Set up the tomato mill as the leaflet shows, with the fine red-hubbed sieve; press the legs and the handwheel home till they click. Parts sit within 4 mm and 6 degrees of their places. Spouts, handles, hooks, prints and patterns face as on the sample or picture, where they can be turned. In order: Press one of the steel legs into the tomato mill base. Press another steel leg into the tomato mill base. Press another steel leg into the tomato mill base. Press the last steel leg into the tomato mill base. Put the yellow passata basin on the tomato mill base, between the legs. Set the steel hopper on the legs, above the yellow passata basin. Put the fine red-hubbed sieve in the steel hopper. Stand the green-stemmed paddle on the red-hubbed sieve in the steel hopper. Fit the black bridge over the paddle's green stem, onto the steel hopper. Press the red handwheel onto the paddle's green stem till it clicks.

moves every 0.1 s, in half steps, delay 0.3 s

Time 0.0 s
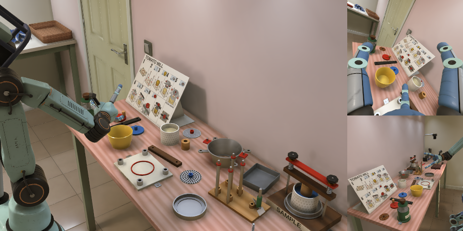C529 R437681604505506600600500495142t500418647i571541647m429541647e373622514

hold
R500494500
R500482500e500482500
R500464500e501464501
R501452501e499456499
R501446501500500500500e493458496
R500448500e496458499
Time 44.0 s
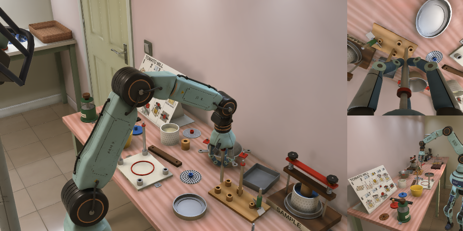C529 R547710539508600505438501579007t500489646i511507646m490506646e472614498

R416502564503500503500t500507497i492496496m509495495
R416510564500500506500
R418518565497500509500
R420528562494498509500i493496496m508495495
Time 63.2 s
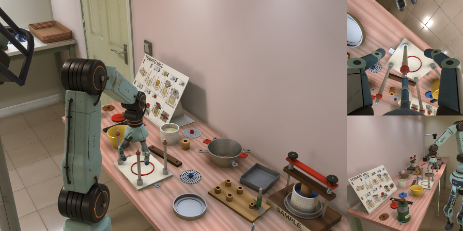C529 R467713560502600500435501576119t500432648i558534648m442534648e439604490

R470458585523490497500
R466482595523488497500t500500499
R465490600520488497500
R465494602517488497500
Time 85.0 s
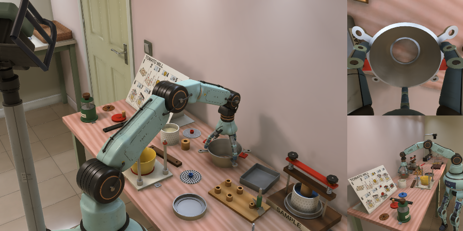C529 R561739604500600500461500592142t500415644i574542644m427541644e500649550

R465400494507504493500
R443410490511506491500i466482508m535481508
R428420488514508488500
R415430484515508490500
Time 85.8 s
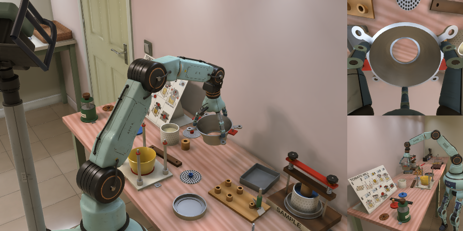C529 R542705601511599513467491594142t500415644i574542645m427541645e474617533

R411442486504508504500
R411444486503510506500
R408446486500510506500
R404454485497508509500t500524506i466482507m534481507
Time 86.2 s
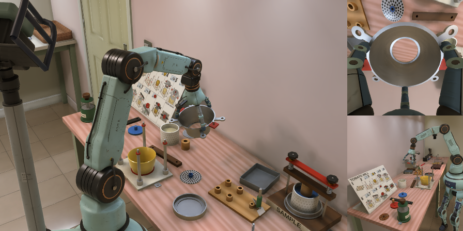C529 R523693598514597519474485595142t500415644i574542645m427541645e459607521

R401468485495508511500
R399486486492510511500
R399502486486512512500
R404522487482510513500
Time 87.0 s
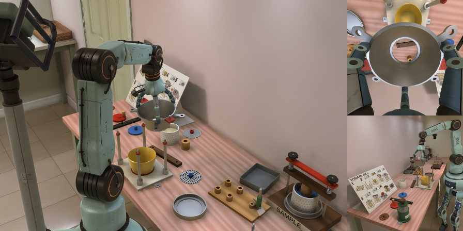C529 R483684591506599509490492599142t500415644i574542645m427541645e446603509

R493540499
R500518500
R500502500
Rt500525506i466483507m533481507
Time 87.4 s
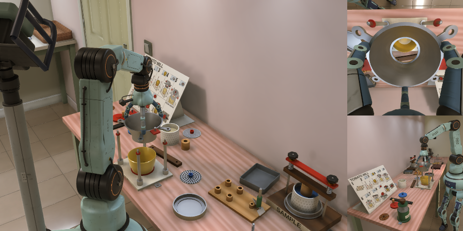C529 R472698590501600501494499600142t500415644i574542645m427541645e446604512

hold
hold
R494506494
R489514492
R486516489
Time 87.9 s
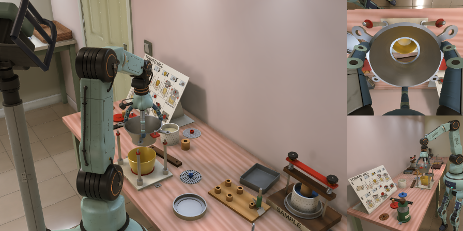C529 R472700590501600501494499600142t500415644i574542645m427541645e446604513

R487512490
R490508493
hold
hold
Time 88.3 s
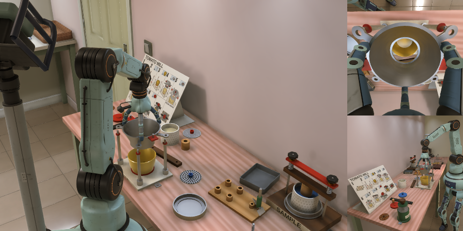C529 R469704588501600501494499600142t500415644i574542645m427541645e446604513

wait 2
R500500500
R500502500t500526506i467483507m533482507
R500506500
R501508499
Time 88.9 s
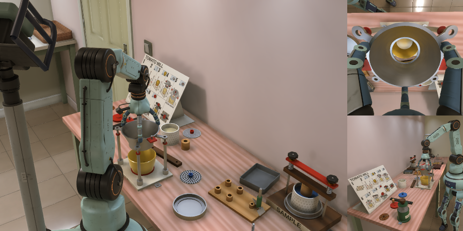C529 R469705587501600501494499600142t500415644i574542645m427541645e446604512

R500508497
R499508499
R500508500
R500508500
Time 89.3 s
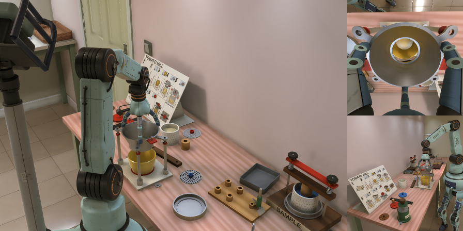C529 R469707587501600501494499600142t500415644i574542645m427541645e446604513

R500508500
R500508500
R500508500
R500506500
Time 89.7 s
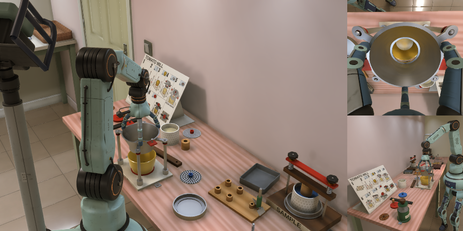C529 R469709587501600501494499600142t500415644i574542645m427541645e446604514

R500496500
hold
R500498500
hold
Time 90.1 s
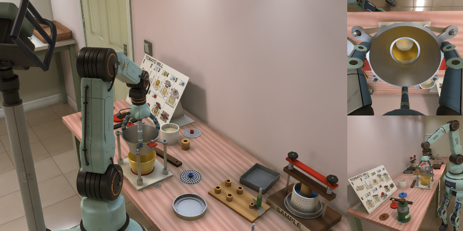C529 R469710587500600501494499600142t500415644i574542644m427541645e447604515

Rt500527506i468483507m532482507
hold
R500500500t500519506i476487507m524487507
Rt500507502i492496503m508496503
Rt500499500i501501500m499500500
Rt500497499i503502498m497501498
Rt500495498i504502497m496502497
Rt500485489i513508489m487508489
Rt500488492i511507491m489507491
Rt500493495i505504495m494504495
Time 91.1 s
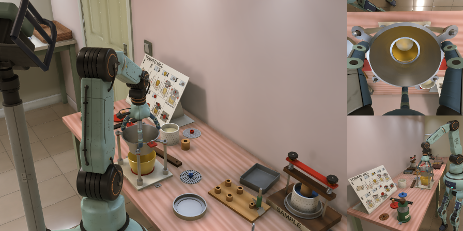C529 R469710587501600501494499600142t500413643i576544643m424543644e447604515

Ri499500500
Rt500502501
R500498500i499499501m501500501
R500486500t500501501
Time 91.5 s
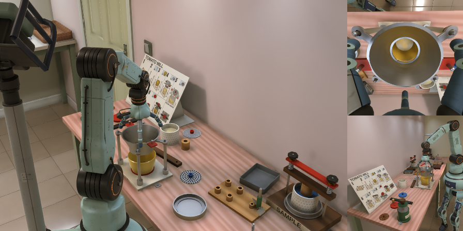C529 R469710587501600501494499600142t500400635i586550635m414549636e447604515

R500472500
R500456497
R500446500
R500452500
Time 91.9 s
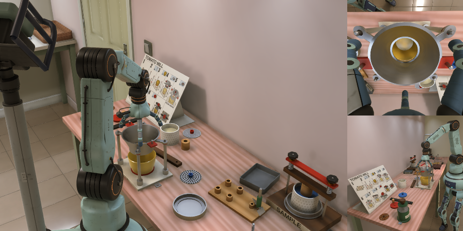C529 R469708587501600501494499600142t500402636i584548636m415549636e446604514

R501466501
R501482501
R500494500
hold
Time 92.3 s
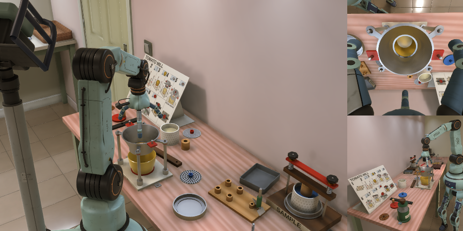C529 R469697587501600501494499600142t500402637i584548637m416549637e445603509

hold
R507494513503498500500t500513508i491495507m510494508
R517486525508496497500
R530478543514492494500t500512508i491495507m511494508
R543476559517490491500t500509504i491495506m511494505
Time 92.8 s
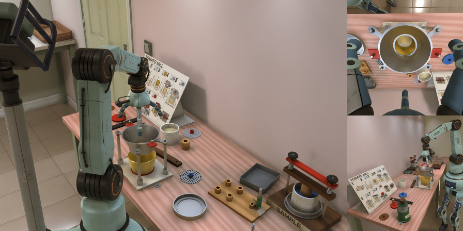C529 R469696588501600502493498600142t500404638i583548637m417548638e445603510

R554486574518488490500t500507502i491495504m511494503
R559502582518486490500t500507501i491495503m510494502
R559524582517486491500t500505500i489494501m511493500
R555544578514486491500t500504500i489494500m510494500
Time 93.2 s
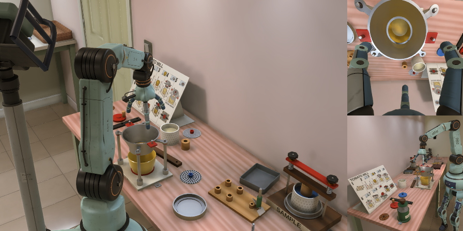C529 R478692600505599513486488598142t500419646i572541646m431540646e447604514

R554558574511486491500t500507500i490494500m510494500
R551566571511488491500t500509500i490494500m510494500
R548570568511490491500t500509500i490494500m510494500
R546570564511490491500t500508500i490494500m510494500
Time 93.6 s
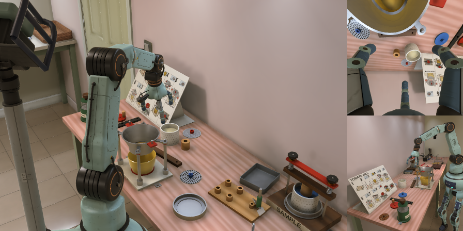C529 R489698616509597523476480595125t500425647i560535647m442533647e452608525

R543568559510490493500t500508500i490494500m510494500
R538562553507492493500t500508500i490494500m510494500
R526546539506494494500t500509500i490494500m510494500
R517532525504496496500t500509500i490494500m511494500
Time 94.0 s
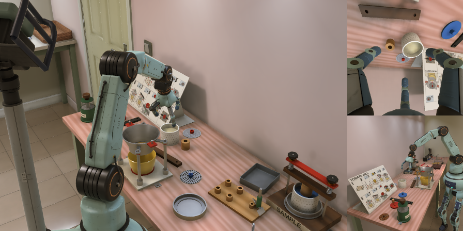C529 R500715633512594531466475591097t500437647i547527647m455526647e461618542

R509516511t500510500i490494500m511494500
Rt500509500i490494500m511494500
Rt500511500i489494500m511494500
Rt500512500i489494500m505497500
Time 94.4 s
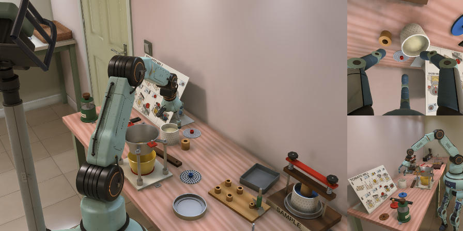C529 R505722639514593533462474589072t500448647i536521647m467519647e464624548

Rt500512500i495497500m505497500
Rt500513500i495497500
Rt500513500 B501500499
Rt500503499i494496498m506497498 B508504490
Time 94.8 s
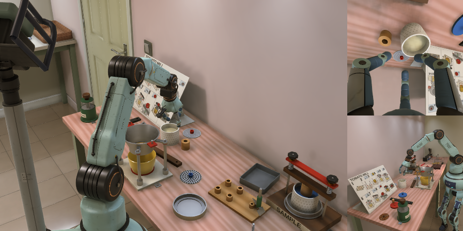C529 R505722639514593534462473589047t500462647i525514647m475514647e464623548

Rt500509496i486492494m514492494 B520510474
Rt500504499i496498499m504498499 B534517457
Rt500509498i493496497m506496497 B545522445
Rt500499502i507504503m492505503 B551524438
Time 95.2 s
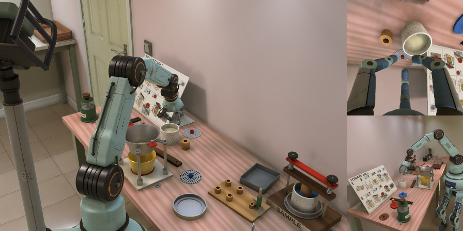C529 R508721639515593534466473590031t500472646i519511645m482511645e463623551

B550523438
Ri507504503m493504503 B543520446
B535516456
B521510473
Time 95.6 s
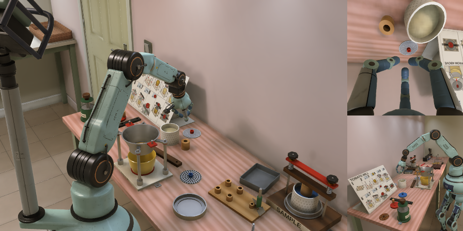C529 R520722647521593530482474595028t500476646i518510645m482511645e462623566

hold
hold
hold
hold
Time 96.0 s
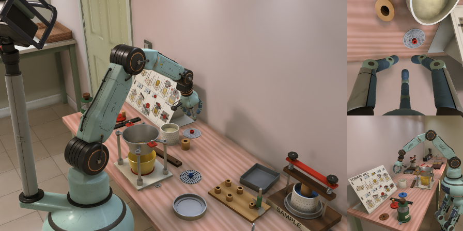C529 R528722650524593528491474596034t500475646i521512647m479512647e462623574

hold
hold
hold
hold
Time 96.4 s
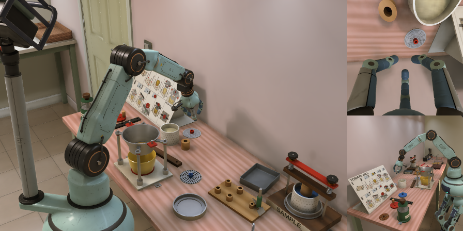C529 R528722648523593528490473596034t500475646i521512647m479512647e462623574

hold
R500510506496498501500
R500520511492496506500
R502534521486494509500
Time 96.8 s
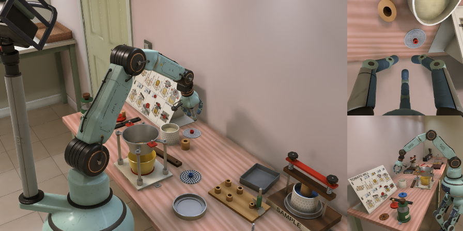C529 R528722648523593528490473596034t500475646i521512647m479512647e462623574

R502544530483490512500
R502556535478488515500
R503560537476486516500
R502558535479486516500
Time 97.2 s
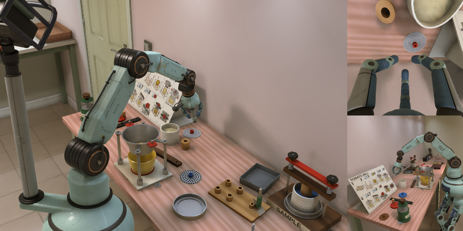C529 R528729652516597520487482598034t500475646i521512647m479512647e467631581

R501552531482488516500
R500536523486492512500
R500526514490496507500
R502512507
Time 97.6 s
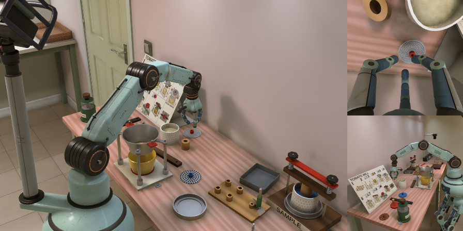C529 R528741659503600504479496598034t500475646i521512647m479512647e474651592

R500504503500498500500
hold
hold
hold
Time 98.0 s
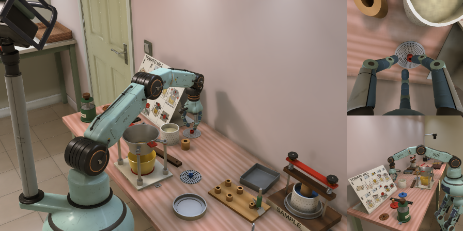C529 R528744661500600500476500597034t500475646i521512647m479512647e476659595

R499502507
R496504516
R496506521
R496506518
R499514510
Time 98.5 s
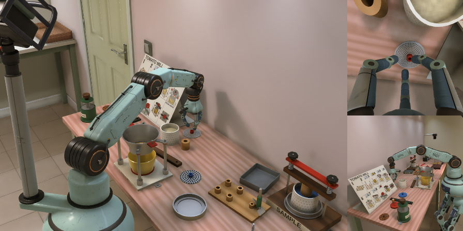C529 R528744662500600500476500597034t500475646i521512647m479512647e476660596

R500522503
R500532500
R500538500
R500534500
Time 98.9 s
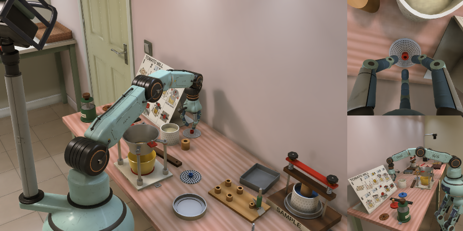C529 R527747665500600500476500597034t500475646i521512647m479512647e476664598

R500524500
R500512500
hold
hold
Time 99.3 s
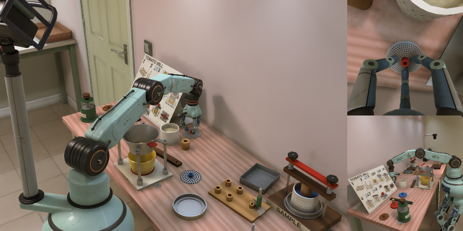C529 R527754665500600500476500597034t500475646i521512647m479512647e477668599

hold
Ri501501500
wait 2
Rt500512500i490494500m510494500
R503500500
Rt500511500
Rt500504498i495497497m506497497
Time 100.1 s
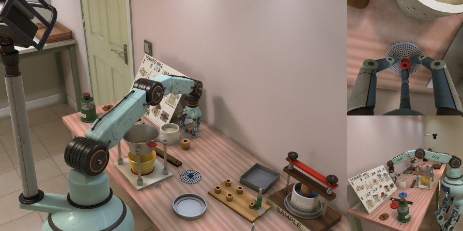C529 R527755666500600500476500597034t500475646i521513646m479512647e477668599

Rt500507495i490493493m510495493
Rt500510493i486491490m513493491
hold
Rt500510495i487492492
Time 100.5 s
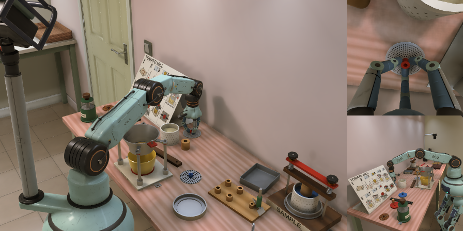C529 R527755665500600500476500597016t500484647i514509647m487508647e477668599

hold
hold
hold
hold
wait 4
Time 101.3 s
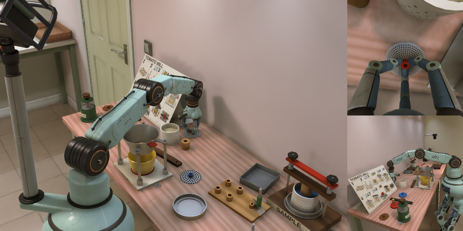C529 R527755666500600500476500597014t500484645i513508645m487507645e477668599

R500486500
R500470500
R500450500
R499434496501500499500
R496418490506502497500
R494410483510502493500
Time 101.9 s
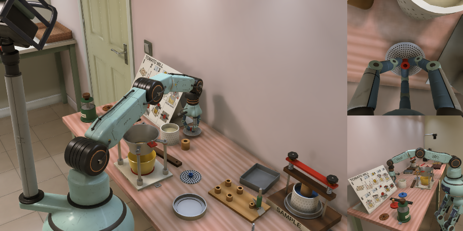C529 R527750666500600500476500597014t500484645i513508645m487507645e477666598

R488406475517502488500
R485408469520502486500i488491492
R485406466521502484500
R485408466520502486500
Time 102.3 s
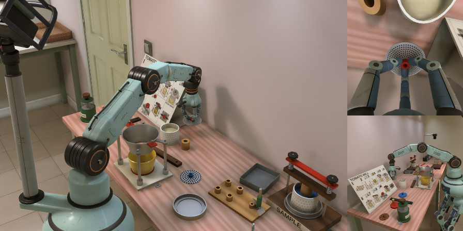C529 R526733663505600506477495597014t500484645i513508645m487507645e474652594

R487418471518502487500
R490430473517502488500
R494448480511502491500
R496466487506500494500
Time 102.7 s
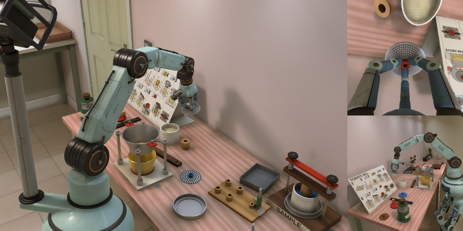C529 R523713656516596522477482596014t500484645i514507645m488507645e463629580

R499484496503500497500
hold
hold
hold
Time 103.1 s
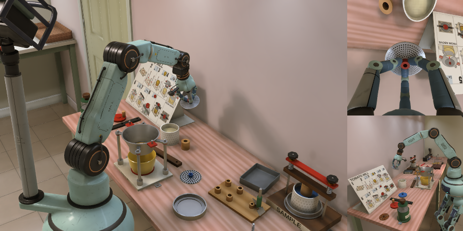C529 R522703653522593529477476594014t500484645i514507645m488507645e456619570

B499500501
B492501510
B481504526
R497496494 B467506543
B457508555
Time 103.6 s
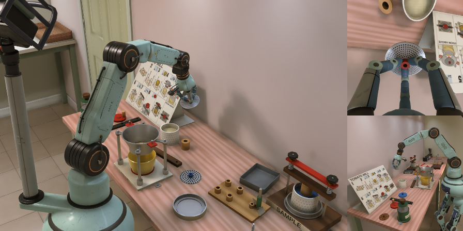C529 R521703653521593529476476594014t500484645i514507645m488507645e456619570

B452508562
B453508562
B456507558
B465506547
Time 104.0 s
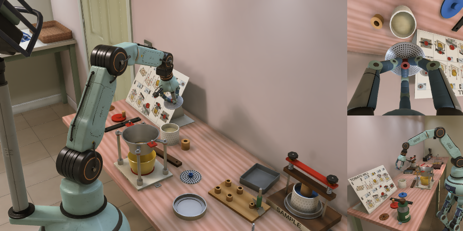C529 R498703650518593532464476590014t500484645i514507645m488507645e447619562

B477504530
B491501513
hold
hold
